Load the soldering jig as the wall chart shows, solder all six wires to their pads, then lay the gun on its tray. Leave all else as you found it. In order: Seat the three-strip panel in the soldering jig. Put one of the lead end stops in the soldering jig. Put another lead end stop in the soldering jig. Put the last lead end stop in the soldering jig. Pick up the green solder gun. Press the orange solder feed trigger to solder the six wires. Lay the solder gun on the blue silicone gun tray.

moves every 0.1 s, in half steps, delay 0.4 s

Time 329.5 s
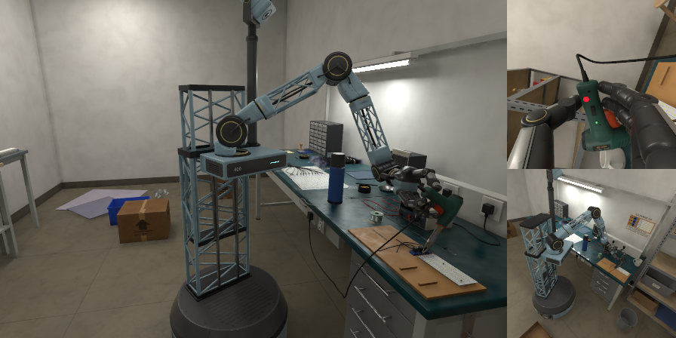C514 R642577469511504401480598501032t500473675i530519678m500529677r470563679e585473564

hold
hold
hold
hold
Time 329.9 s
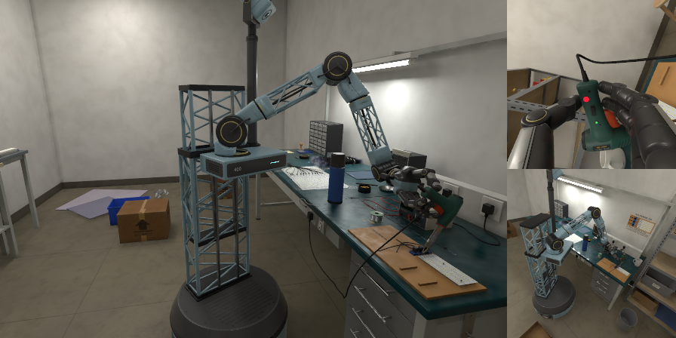C514 R642577469511504401480598501032t500473675i530519678m500529677r470563679e585473564

hold
hold
hold
hold
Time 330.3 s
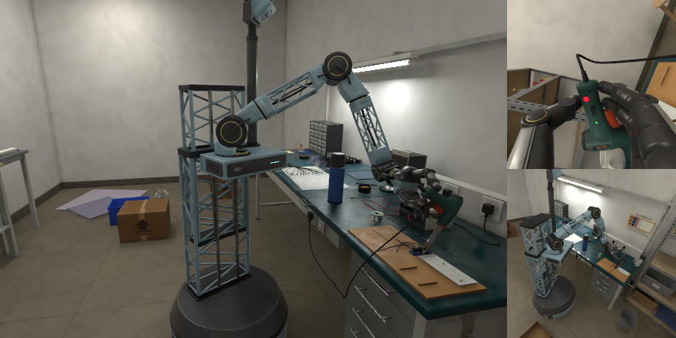C514 R642577469511504401480598501032t500473675i530519678m500529677r470563679e585473564

hold
hold
hold
hold
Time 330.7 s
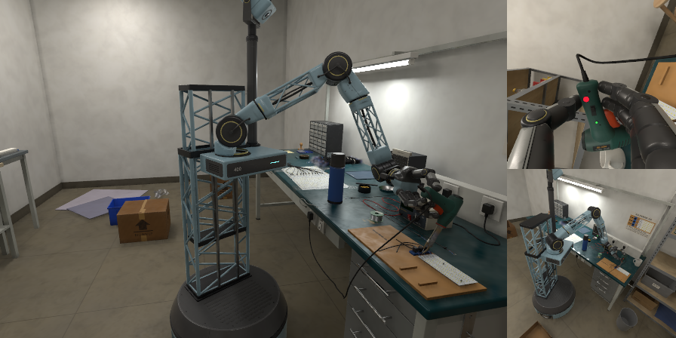C514 R642577469511504401480598501032t500473675i530519678m500529677r470563679e585473564

hold
hold
hold
hold
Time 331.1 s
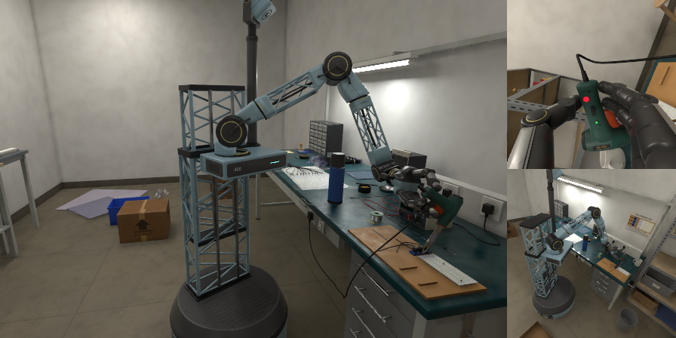C514 R642577469511504401480598501032t500473675i530519678m500529677r470563679e585473564

hold
hold
hold
hold
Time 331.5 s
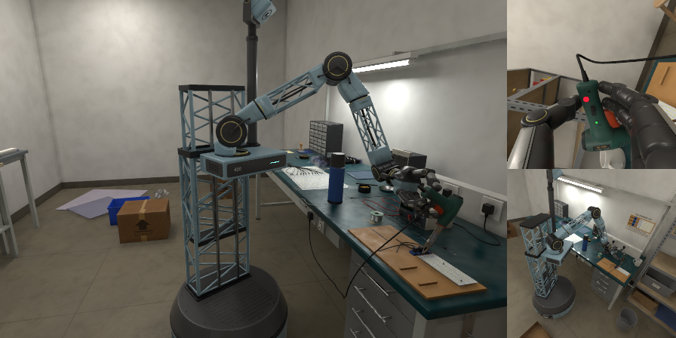C514 R642577469511504401480598501032t500473675i530519678m500529677r470563679e585473564

hold
hold
hold
hold
